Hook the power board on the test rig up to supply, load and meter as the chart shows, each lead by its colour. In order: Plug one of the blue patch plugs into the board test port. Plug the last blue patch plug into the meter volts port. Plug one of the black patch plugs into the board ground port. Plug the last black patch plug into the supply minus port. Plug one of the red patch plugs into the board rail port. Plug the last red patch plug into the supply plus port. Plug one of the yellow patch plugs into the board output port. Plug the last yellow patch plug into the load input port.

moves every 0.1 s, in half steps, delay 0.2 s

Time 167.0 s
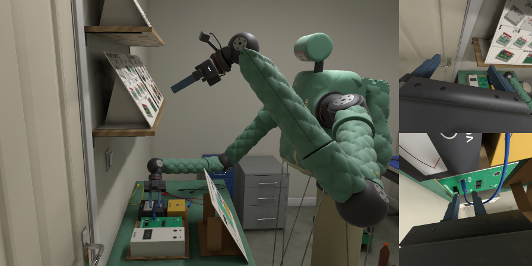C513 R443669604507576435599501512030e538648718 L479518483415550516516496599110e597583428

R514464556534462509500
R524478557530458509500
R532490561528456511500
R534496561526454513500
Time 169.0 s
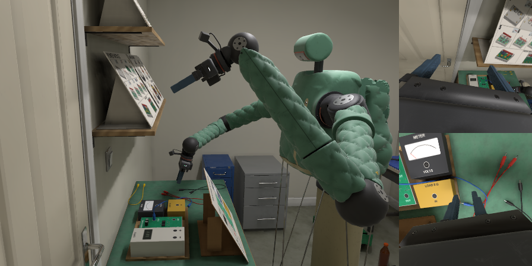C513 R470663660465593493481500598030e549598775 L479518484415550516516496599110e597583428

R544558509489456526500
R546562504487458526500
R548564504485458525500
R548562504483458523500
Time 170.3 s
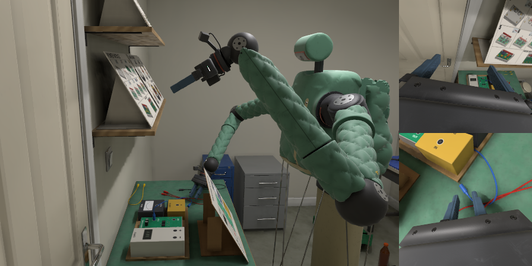C513 R489688663451571449427500569030e568587789 L479518484415551516516496599110e597583428

R483514473500478500503e465520479
R477518467500474500500e457522473
R481520471500476500500e457518473
R487518480e465514479
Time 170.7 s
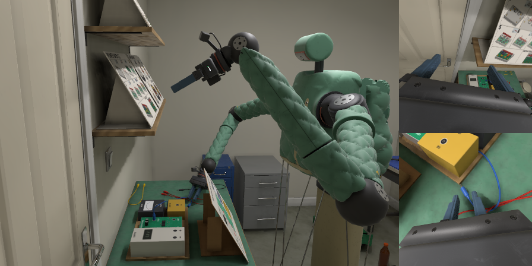C513 R486690659458571443420500560031e562590786 L479518484415551516516496599110e597583428

R498518492500496500500e475510485
R502514496e482510487
R504510498
hold
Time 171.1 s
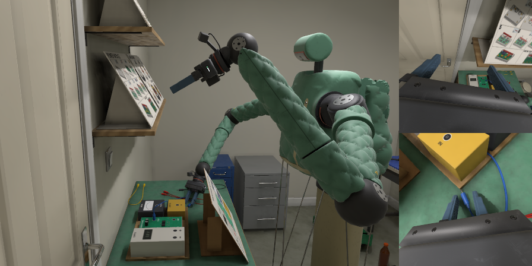C513 R483695656463571440415500553033e558591783 L479518484415551516516496599110e597583428

hold
R502498500500500500467
hold
hold
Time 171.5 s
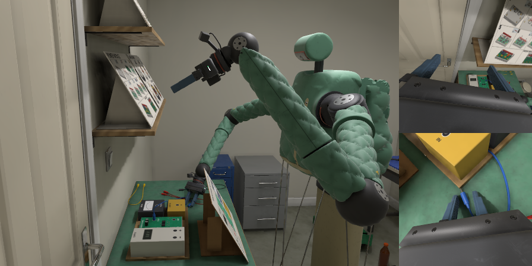C513 R483696656463571440415500553033e558592783 L479518484415551516516496599110e597583428

hold
hold
hold
hold
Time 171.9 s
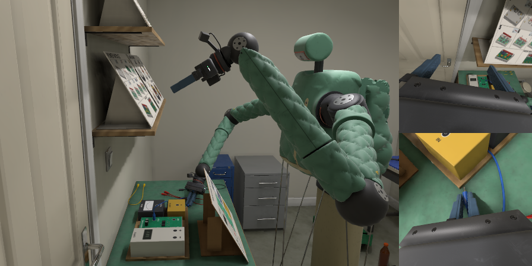C513 R483696656463571440415500553012e558592783 L479518484415550516516496599110e597583428

hold
R502486498e484490497
R500470500502502500500e480476499
R492448504508508498500e484470503
R482434511512516492500e488472502
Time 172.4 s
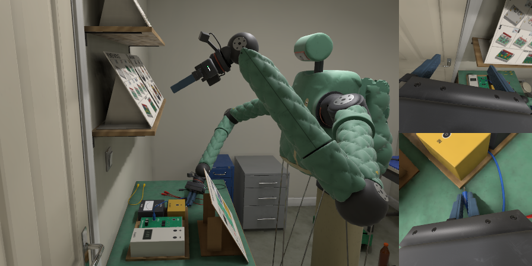C513 R482693655463571440415500553012e556589783 L479518484415551516516496599110e597583428

R470426515518526485500
R461426519523532481500
R455428524525536477500
R455430522525538475500
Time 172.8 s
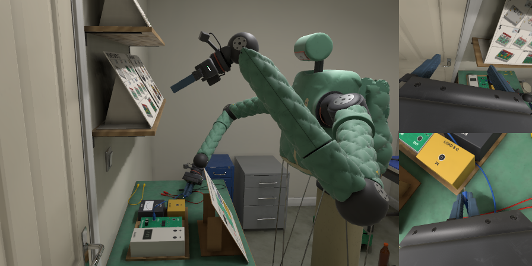C513 R476679659461581456426501567012e554583784 L479518484415550516516496599110e597583428

R458442513523540473500
R462454503521540471500
R466472491519542471500
R471488479517540471500
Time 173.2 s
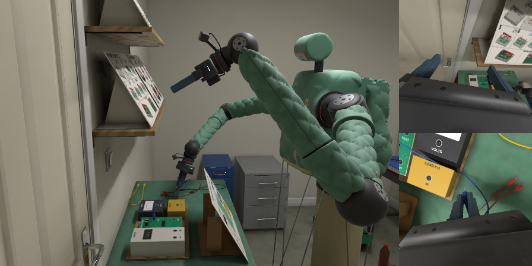C513 R467667662469593480448501586012e545584779 L479518484415551516516496599110e597583428

R473496471513542470500
R473498469511542468500
R475498471509540468500
R477498469505540470500
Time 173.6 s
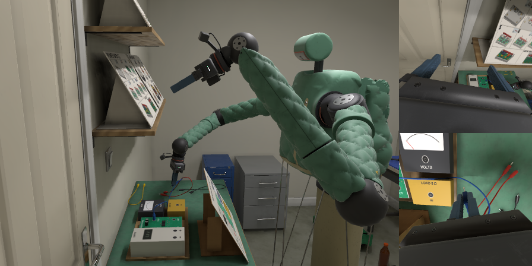C513 R460666657488599497477501597012e532592766 L479518484415551516516496599110e597582428

R477498467503542470500
R475496467501542468500
R473494465497542468500
R475496465495540468500
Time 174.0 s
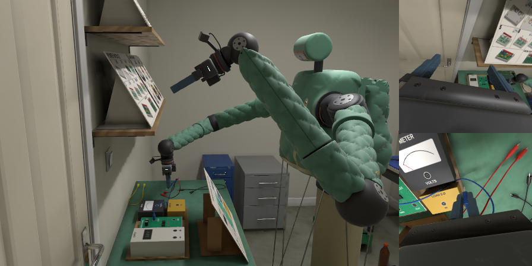C513 R455666650511599499507500600012e522598754 L479518483415551516516496599110e598582428

R475496465493540468500
R475494465491540470500
R475494463487540470500
R477496459483540471500
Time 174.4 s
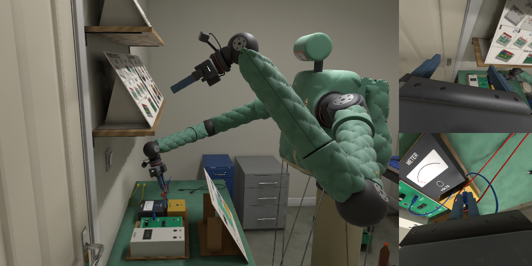C513 R448665642532594487537500593012e516604743 L479519483415551516516496599110e598582428

R481496457481536469500
R487498456479530469500
R491504458479526471500e490532454
R493514468481520477500
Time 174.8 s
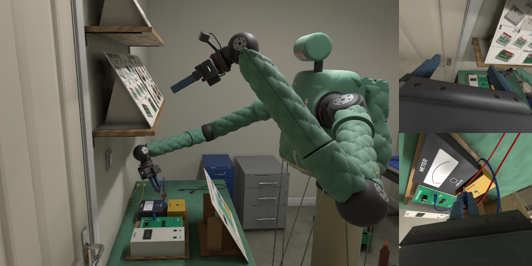C513 R444665633547581465560500580012e514610735 L479518483415551516516496599110e598582428

R497528480488512486500
R500536492494506494500
R502532498
R502522500
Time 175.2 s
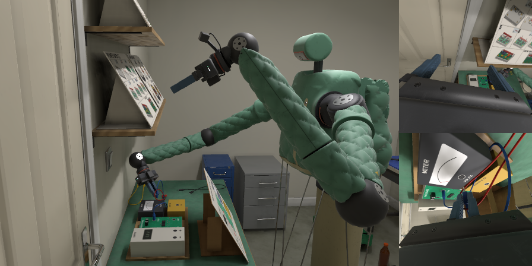C513 R443671628552571452568500574012e515616731 L479518483415551516516496599110e598582428

R502510502
hold
hold
hold
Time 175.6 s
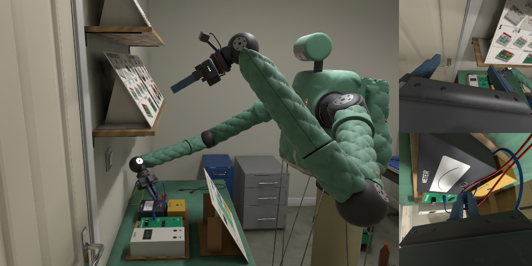C513 R443674628552571452568500574012e515617730 L479518483415550516516496599110e598582428

hold
hold
hold
hold
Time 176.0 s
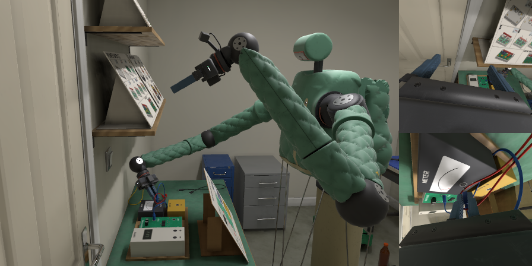C513 R443674628552571452568500574012e515617730 L479518483415550516516496599110e598582428

hold
hold
hold
hold
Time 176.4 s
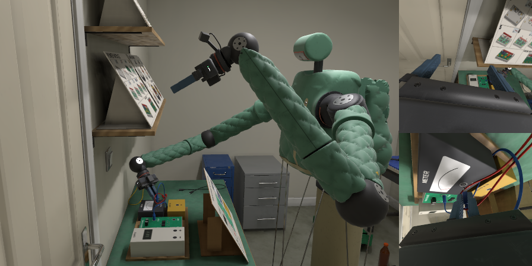C513 R443674628552571452568500574012e515617730 L479518483415550516516496599110e598582428

hold
hold
hold
hold
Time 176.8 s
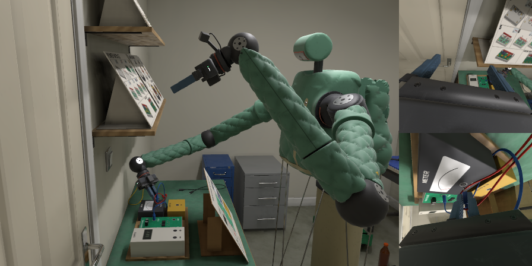C513 R443674628552571452568500574012e515617730 L479518483415550516516496599110e598582428

hold
hold
hold
hold
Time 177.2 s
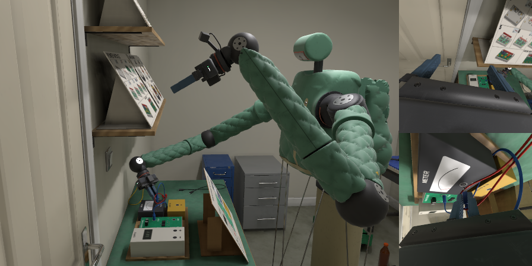C513 R443674628552571452568500574012e515617730 L479518483415550516516496599110e598582428

R504494510
R507490520
R507488528
R511488528
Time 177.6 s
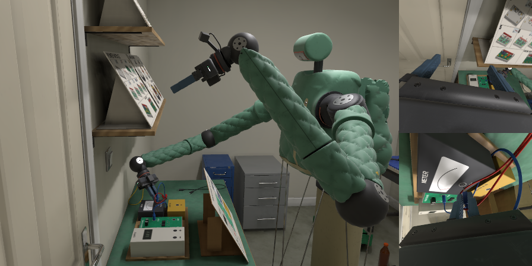C513 R443674630552571452568500573012e516617732 L479519483415550516516496599110e598582428

R519492517
R524494507
R528498495
R524500487
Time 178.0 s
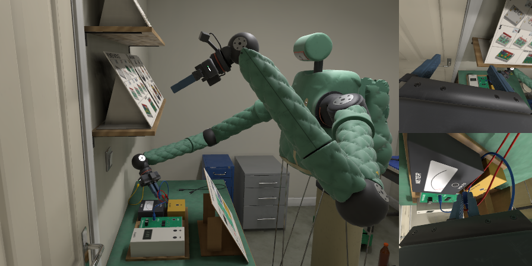C513 R446672633552571452568500574012e519616736 L479518483415550516516496599110e598582428

R511504480
R499508476
R493510476
R493508480e481504467
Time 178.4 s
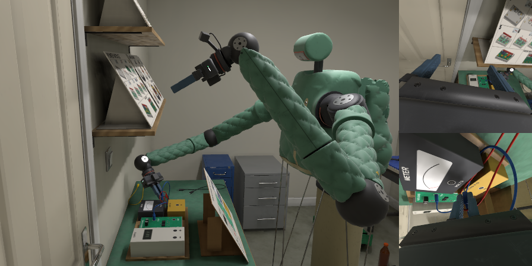C513 R449674629552571452568500574012e519618734 L479518483415550516516496599110e598582428

R498504490
hold
hold
R502496502
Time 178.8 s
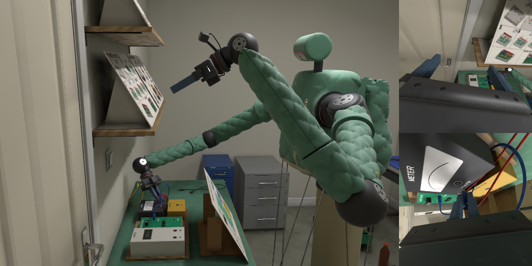C513 R448675627552571452568500574012e517618732 L479519483415551516516496599110e598582428

hold
R492498502
R482498505
R478496507
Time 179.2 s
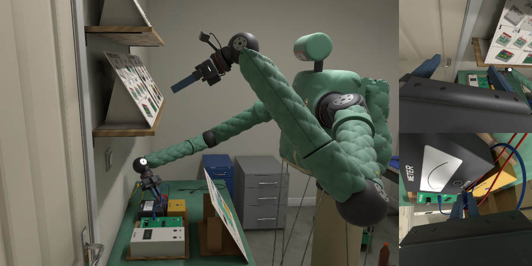C513 R447675627552571452568500574012e517618732 L479518483415550516516496599110e598582428

R480496509
R488496506
hold
hold
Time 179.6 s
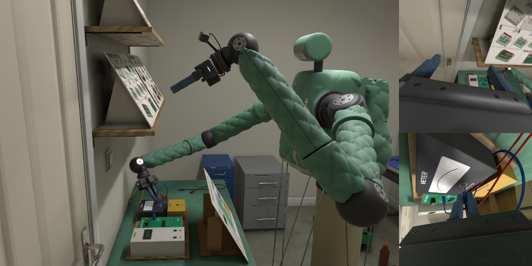C513 R443675628552571452568500574012e515617730 L479519483415551516516496599110e598582428

hold
R500500502498500498500
R500504502496500496500
R500506502496500496500
R502508502
